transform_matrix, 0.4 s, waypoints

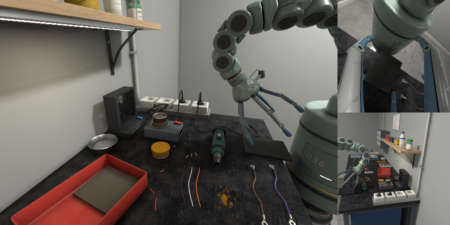R 255 -139 104, -46 47 -76, 84 51 -20, 182, tips 0 -100 191, 96 -31 192, 59 81 192, -59 81 191, -95 -31 191. Camera 827 166 386, -42 -81 -40, -89 46 -1
matrix: -0.291 0.839 -0.460 0.255 0.726 0.507 0.465 -0.139 0.623 -0.199 -0.756 0.104; gripper: 0.182; thumb: 0.000 -0.100 0.191; index: 0.096 -0.031 0.192; middle: 0.059 0.081 0.192; ring: -0.059 0.081 0.191; little: -0.095 -0.031 0.191

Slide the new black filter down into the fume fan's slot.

matrix: -0.288 0.838 -0.463 0.254 0.724 0.507 0.468 -0.137 0.627 -0.200 -0.753 0.097; index: 0.095 -0.031 0.192
